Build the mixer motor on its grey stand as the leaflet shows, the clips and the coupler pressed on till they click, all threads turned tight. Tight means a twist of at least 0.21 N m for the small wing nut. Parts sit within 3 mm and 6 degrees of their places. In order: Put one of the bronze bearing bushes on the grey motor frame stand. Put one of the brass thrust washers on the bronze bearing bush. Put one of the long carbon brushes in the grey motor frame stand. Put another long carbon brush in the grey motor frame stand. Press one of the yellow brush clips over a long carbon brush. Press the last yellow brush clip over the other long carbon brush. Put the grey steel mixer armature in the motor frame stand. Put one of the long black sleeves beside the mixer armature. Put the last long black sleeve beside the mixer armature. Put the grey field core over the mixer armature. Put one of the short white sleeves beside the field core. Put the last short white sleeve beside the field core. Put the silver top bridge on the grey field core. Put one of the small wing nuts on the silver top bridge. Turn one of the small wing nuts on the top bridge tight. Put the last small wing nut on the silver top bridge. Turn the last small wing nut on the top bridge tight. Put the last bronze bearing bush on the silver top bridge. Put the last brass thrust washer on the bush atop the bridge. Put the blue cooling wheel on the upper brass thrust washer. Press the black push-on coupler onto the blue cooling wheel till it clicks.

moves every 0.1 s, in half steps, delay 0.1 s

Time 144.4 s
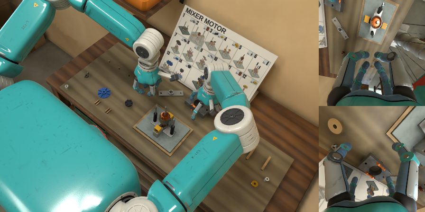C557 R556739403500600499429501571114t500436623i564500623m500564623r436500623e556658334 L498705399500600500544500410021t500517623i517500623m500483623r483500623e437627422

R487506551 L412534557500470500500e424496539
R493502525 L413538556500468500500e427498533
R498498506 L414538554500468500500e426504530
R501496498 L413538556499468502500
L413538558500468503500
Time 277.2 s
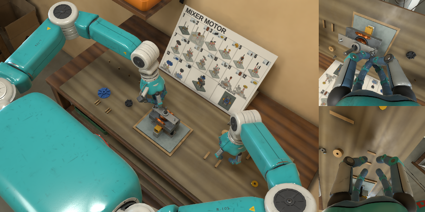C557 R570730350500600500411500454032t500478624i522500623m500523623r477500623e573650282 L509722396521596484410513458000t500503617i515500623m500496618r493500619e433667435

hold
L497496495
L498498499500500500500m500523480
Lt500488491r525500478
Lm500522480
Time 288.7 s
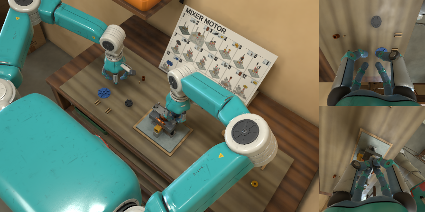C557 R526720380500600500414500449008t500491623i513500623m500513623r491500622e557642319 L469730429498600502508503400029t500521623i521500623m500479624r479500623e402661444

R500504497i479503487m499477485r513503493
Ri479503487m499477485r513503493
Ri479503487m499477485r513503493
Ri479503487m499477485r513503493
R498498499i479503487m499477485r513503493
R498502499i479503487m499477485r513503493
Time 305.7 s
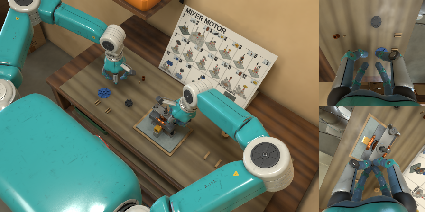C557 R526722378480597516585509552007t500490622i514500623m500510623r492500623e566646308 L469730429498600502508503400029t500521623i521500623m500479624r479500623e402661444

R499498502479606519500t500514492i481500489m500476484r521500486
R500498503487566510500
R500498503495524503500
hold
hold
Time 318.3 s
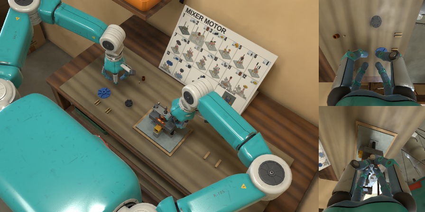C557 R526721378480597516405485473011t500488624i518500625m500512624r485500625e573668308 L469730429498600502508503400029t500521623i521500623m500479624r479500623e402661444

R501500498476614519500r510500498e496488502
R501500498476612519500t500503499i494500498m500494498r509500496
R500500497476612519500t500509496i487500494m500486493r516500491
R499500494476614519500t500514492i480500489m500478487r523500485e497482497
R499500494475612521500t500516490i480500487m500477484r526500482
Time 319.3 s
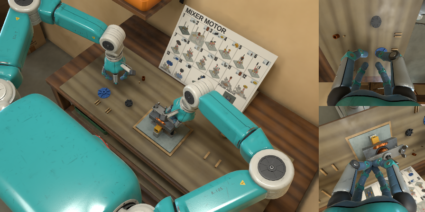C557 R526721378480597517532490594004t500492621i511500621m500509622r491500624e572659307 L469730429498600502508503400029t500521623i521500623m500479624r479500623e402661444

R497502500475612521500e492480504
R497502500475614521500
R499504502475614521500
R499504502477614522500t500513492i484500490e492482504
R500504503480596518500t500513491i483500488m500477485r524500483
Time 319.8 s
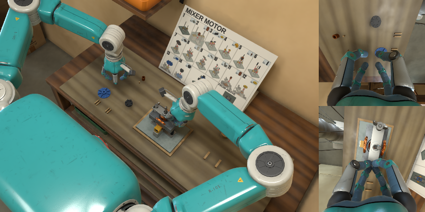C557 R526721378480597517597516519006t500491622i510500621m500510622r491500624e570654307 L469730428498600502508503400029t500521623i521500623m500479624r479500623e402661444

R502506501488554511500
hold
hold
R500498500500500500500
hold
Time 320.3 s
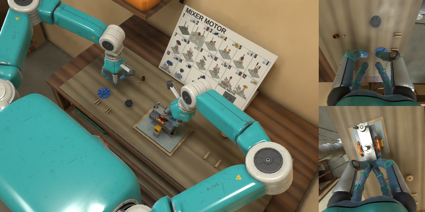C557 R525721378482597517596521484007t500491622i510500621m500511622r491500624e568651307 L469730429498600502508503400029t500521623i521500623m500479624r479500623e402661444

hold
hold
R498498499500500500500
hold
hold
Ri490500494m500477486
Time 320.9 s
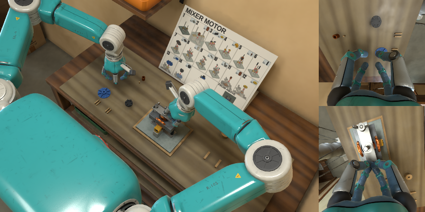C557 R525721378484597517597518483006t500491622i504500617m500510622r491500624e568650308 L469730429498600502508503400029t500521623i521500623m500479624r479500623e402661444

R497496500i496500498m500479487
Rt500512493m500482490r521500486
R499500502502498504500t500505497i499500499m500492496r509500495
R500502500499496507500t500499500i501500500m500501500r499500500
R500482500501496506500t500498500i502500500m500502500r498500500
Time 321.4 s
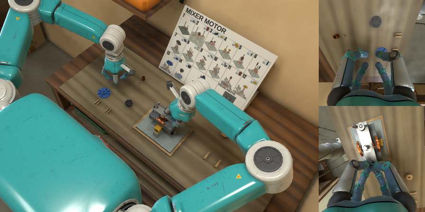C557 R526721378483597517597520483006t500490622i500500615m500509622r491500624e568650307 L469730429498600502508503400029t500521623i521500623m500479624r479500623e402661444

R499456502500494503500t500497500i504500501m500504500r497500500
R497456500509460495500t500496500i505500501m500504500r496500500
R497480497517418486500t500495500i510500504m500506500r491500499
R500496497521394481500t500495500i511500506m500506501r493500499e507518501
R500498500522388482500i511500506
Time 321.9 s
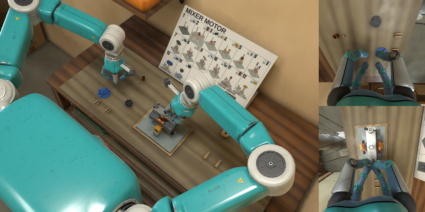C557 R525715378480596517597518515015t500485623i505500616m500514622r486500624e569651306 L469730429498600502508503400029t500521623i521500623m500479624r479500623e402661444

R498498499522388482500i509500505
R498498496524388481500i506500503e507520501
R498498499525386479500i504500502
R498498499524386481500
R498498499524388481500t500500501
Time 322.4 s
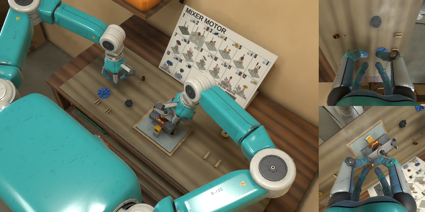C557 R526715378480596517536492593023t500482623i517500623m500518623r481500623e571657306 L469730429498600502508503400029t500521623i521500623m500479624r479500623e402661444

R498498499524388481500i501500500e503514503
R498498499524388481500
R498496499524386481500
R498496499524386481500
R498498499524388481500e503516503
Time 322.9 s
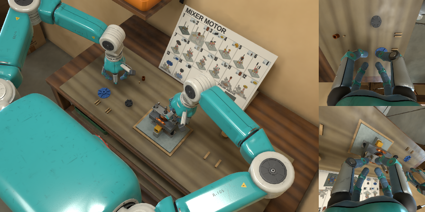C557 R526715378480597516437475573023t500482624i518500623m500518623r481500623e572662307 L469730429498600502508503400029t500521623i521500623m500479624r479500623e402661444

R498498499524388481500
R498498499524388481500
R500498497524388481500e503514500
R500498497524388481500
R498496499525388479500
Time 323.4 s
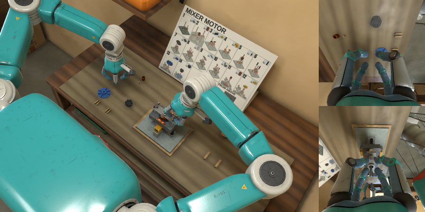C557 R526715378480597516404484476023t500482624i518500623m500518623r481500623e573667308 L469730429498600502508503400029t500521623i521500623m500479624r479500623e402661444

R498498499524388481500e503514500
R498498499524386481500
R498498499524390481500
R498506499516424487500
R498520499507468495500
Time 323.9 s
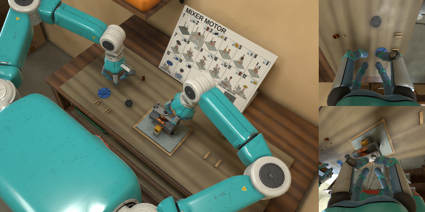C557 R526715378481597517472511405023t500482624i518500623m500518623r481500623e574671308 L469730429498600502508503400029t500521623i521500623m500479624r479500623e402661444

R498528499
R498530499
R500520497e500506500
Re500500500
R498498499
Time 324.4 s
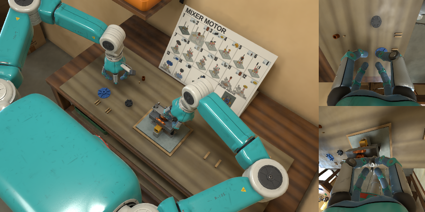C557 R526722378480597516486514402023t500482624i518500623m500518623r481500623e574675308 L469730429498600502508503400029t500521623i521500623m500479624r479500623e402661444

hold
hold
hold
R498496499491544508500t500506499i496500500m500496500r505500500
R500496497480588515500
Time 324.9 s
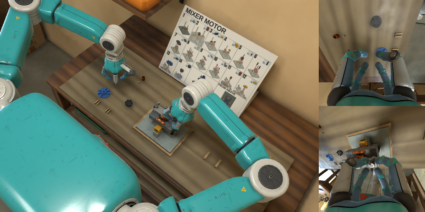C557 R526722378480597517485514402023t500482624i518500623m500518623r481500623e574675308 L469730429498600502508503400029t500521623i521500623m500479624r479500623e402661444

R501498498478606518500t500506500i496500500m500496500r505500500e500486497
R500500497478608518500t500506499i495500500m500496500r506500499
R498498496478610518500t500506499i495500500m500496500r505500500
R498498496478608518500t500501499i495500500m500495500r505500500
R497500497476608519500t500506497i492500496m500494497r506500497e500486497
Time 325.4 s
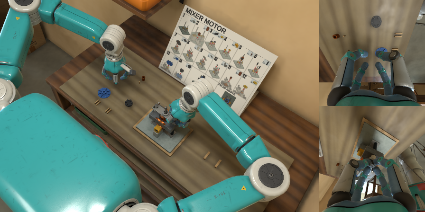C557 R526722378481597517413491452014t500487624i515500624m500514623r487500623e574672308 L469730429498600502508502400029t500521623i521500623m500479624r479500623e402661444

R495500496476608519500t500516491i476500486m500479487r520500487
R494498498476608519500t500524483i464500472m500467474r532500474
R496500499476608519500t500525482i462500468m500466472r534500470
R496502499478608518500i471500475m500470474r531500474e498486499
R496502499478610518500t500519486
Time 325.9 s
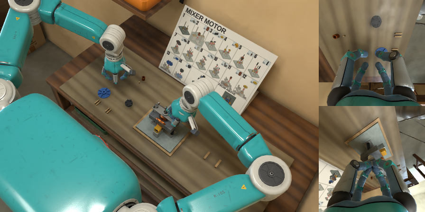C557 R526721378480597516417475550002t500494620i509500621m500510622r491500621e573669308 L469730429498600502508503400029t500521623i521500623m500479624r479500623e402661444

R496502499476610519500m500469473
R496502499478608521500
R498502499478608521500e497488500
R498502499477610522500
R498502499477610522500
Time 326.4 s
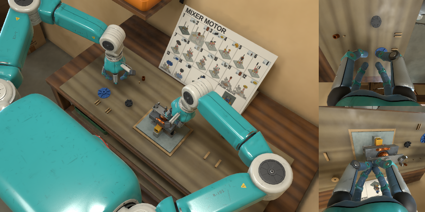C557 R526721378481597517503483599003t500494620i509500621m500510622r491500621e573665307 L469730429498600502508503400029t500521623i521500623m500479624r479500623e402661444

R498504499477608522500e498484496
R500504497479610522500
R500504497479610522500
R500504497478610521500i480500482m500470474
R498504496478602521500m500470475
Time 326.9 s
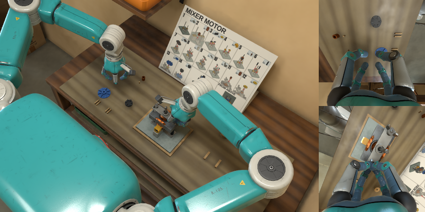C557 R526721378481597517586508551003t500493621i500500617m500509621r491500621e572660307 L469730429498600502508503400029t500521623i521500623m500479624r479500623e402661444

R497504497487566513500
Rm500471475
hold
R497504497
R498498499500500500500
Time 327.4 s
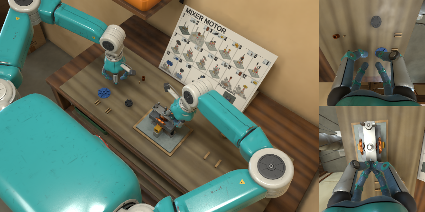C557 R526721378481597517598519504003t500492621i500500616m500509621r491500621e571659307 L469730429498600502508503400029t500521623i521500623m500479624r479500623e402661444

hold
hold
hold
L518508512497500497500
Rt500515489i488500489m500477482r524500481 L538520529495500496500
Rt500500497i505500500m500495495r506500494 L558532543
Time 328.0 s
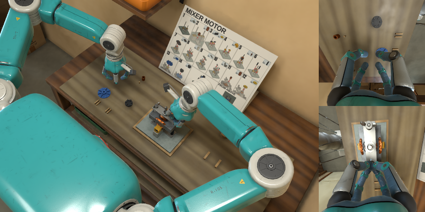C557 R526721378481597517598518505003t500492621i500500616m500509621r491500621e571659307 L471731430499600502508502400029t500521623i521500623m500479624r479500623e403662444

Rt500485502i522500506m500513502r488500501 L573538552498500499500
Rt500482503i525500507m500517503r484500502 L581542556
R498492499t500481503m500519503r482500503 L578540553
R497470497500502503500t500491501m500511502r490500502 L560532544
R497448497t500499500i504500501m500503500r497500501 L543520530
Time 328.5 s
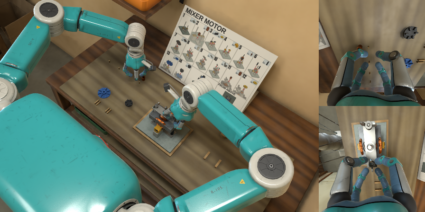C557 R526721378481597517598519504032t500476623i521500622m500522623r478500623e571658307 L490742443499600499508499400029t500521623i521500623m500479624r479500623e420673442

R497442497i501500500 L521508515
R501452496498500499500
R517480488494498495500 L498498499
R539510478490496490500 L498498499500498500500
R563532464490494487500
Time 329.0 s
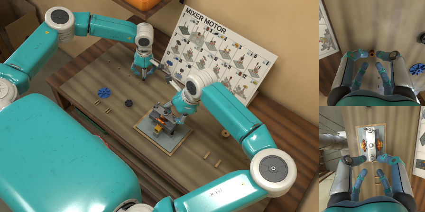C557 R527710377481597515598518503037t500475623i524500623m500525623r475500624e570654305 L496745448500600500508500400029t500521623i521500623m500479624r479500623e426676440

R578542455490494487500 L500496497
R585544450489492485500e516512459
R585544450489492485500e513510459
R583544452490492484500e513514459
R582544453491492485500e512518463
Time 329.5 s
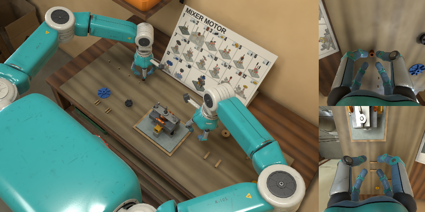C557 R548721366493600505599507509037t500475623i524500623m500525623r475500624e574657295 L496745448499600500509500400029t500521623i521500623m500479624r479500623e426676440

R567534462495494491500e509514466
R546522473497496497500
R521510487
hold
hold
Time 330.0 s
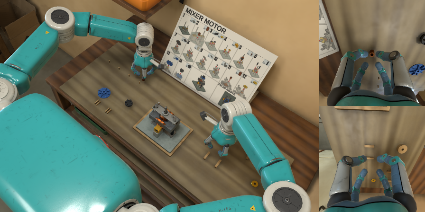C557 R563730357499600500599501513037t500475623i524500623m500525623r475500624e577661288 L496745448499600500509500400029t500521623i521500623m500479624r479500623e426676440

hold
hold
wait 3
L497510500
L497524500
L497532500
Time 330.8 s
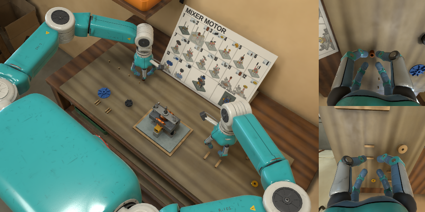C557 R563730357499600500599501513037t500475623i524500623m500525623r475500624e577661288 L495747448499600500509500400029t500521623i521500623m500479624r479500623e426676440

L498530499
L498516499
hold
L498498499501500498500
L498498499
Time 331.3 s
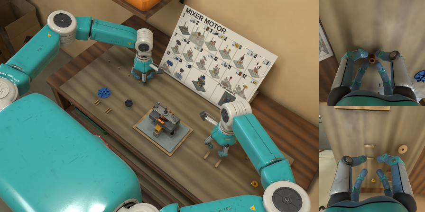C557 R563730357499600500599501513037t500475623i524500623m500525623r475500624e577661288 L495752448500600500509500400029t500521623i521500623m500479624r479500623e426680440

hold
Lt500496500i495500500m500505500r504500500
Lt500495500i494500500m500506500r505500500
Lm500506500r505500500
Lt500495500i494500500m500506500r506500500
Lt500495500i494500499m500506499r506500499
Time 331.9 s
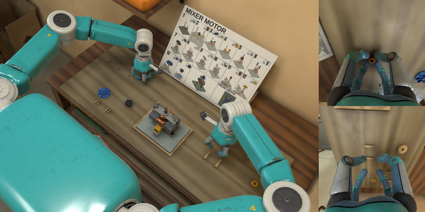C557 R563730357499600500599501513037t500475623i524500623m500525623r475500624e577661288 L495752448500600500509500400019t500516623i516500624m500484624r484500623e426680440

Lt500495500i494500499m500506499r506500499
Lt500495500i494500500m500506500r505500500
Lt500497499i495500498m500505498r504500498
Lt500493495i488500493m500512493r512500493
Lt500488492i481500487m500519487r519500488
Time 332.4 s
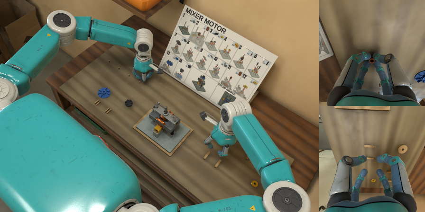C557 R563730357499600500599501513037t500475623i524500623m500525623r475500624e577661288 L495752448500600500509500400011t500512624i512500624m500488624r487500624e426680440

Lt500487492i480500487m500519487r519500488
Li481500488
Lm500518489
hold
hold
L501474493
